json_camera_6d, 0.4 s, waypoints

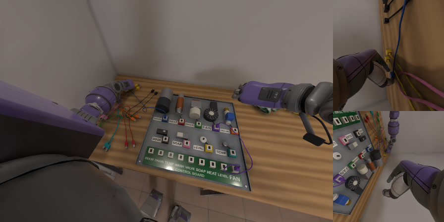R 273 -50 398, 25 -14 96, -95 -25 21, 13, tips 15 27 124, 15 67 125, 6 44 74, -10 40 66. L -289 -178 829, -41 -11 90, -84 43 -33, 12, tips 15 -28 124, 15 -66 125, 6 -43 74, -10 -40 66. Base. Head 28 52. Camera 1407, 0 -61 -79
{"right": {"position": [0.273, -0.050, 0.398], "rotation": [-0.206, 0.958, 0.199, -0.946, -0.246, 0.210], "gripper": 0.013, "thumb": [0.015, 0.027, 0.124], "index": [0.015, 0.067, 0.125], "middle": [0.006, 0.044, 0.074], "ring": [-0.010, 0.040, 0.066]}, "left": {"position": [-0.289, -0.178, 0.829], "rotation": [0.356, 0.894, 0.272, -0.837, 0.434, -0.332], "gripper": 0.012, "thumb": [0.015, -0.028, 0.124], "index": [0.015, -0.066, 0.125], "middle": [0.006, -0.043, 0.074], "ring": [-0.010, -0.040, 0.066]}, "base": [0.000, 0.000, 0.000], "head": [0.487, 0.911]}

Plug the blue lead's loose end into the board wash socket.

{"right": {"position": [0.273, -0.049, 0.398], "rotation": [-0.206, 0.958, 0.199, -0.946, -0.246, 0.210], "gripper": 0.013, "thumb": [0.015, 0.027, 0.124], "index": [0.015, 0.067, 0.125], "middle": [0.006, 0.043, 0.074], "ring": [-0.010, 0.040, 0.066]}, "left": {"position": [-0.292, -0.177, 0.836], "rotation": [0.353, 0.893, 0.278, -0.839, 0.434, -0.329], "gripper": 0.005, "thumb": [0.015, -0.034, 0.124], "index": [0.015, -0.063, 0.126], "middle": [0.006, -0.043, 0.074], "ring": [-0.010, -0.040, 0.066]}, "base": [0.000, 0.000, 0.000], "head": [0.487, 0.911]}
